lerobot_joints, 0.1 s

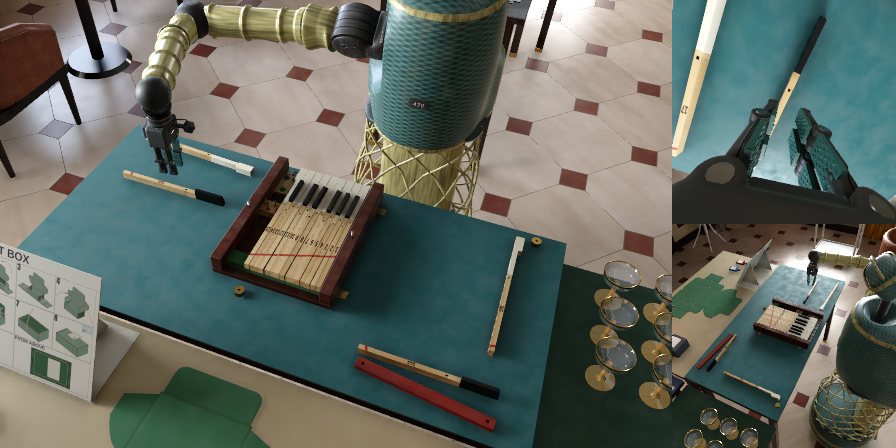R joints 149 97 37 113 -93 -97 105, 535 -620 911, 0 1 -100, 100 7 0, 26. Torso joints 587. Base. Camera 1642 158 2050, -66 -18 -73, -28 96 2
{"j1.pos": 148.8, "j2.pos": 97.3, "j3.pos": 37.1, "j4.pos": 113.3, "j5.pos": -93.2, "j6.pos": -97.5, "j7.pos": 105.3, "grip.pos": 23, "t1.pos": 586.8, "forward.pos": 0.0, "left.pos": 0.0, "turn_left.pos": 0.0}

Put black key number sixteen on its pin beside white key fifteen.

{"j1.pos": 147.3, "j2.pos": 99.0, "j3.pos": 36.7, "j4.pos": 111.5, "j5.pos": -95.9, "j6.pos": -97.0, "j7.pos": 108.6, "grip.pos": 23, "t1.pos": 586.8, "forward.pos": 0.0, "left.pos": 0.0, "turn_left.pos": 0.0}
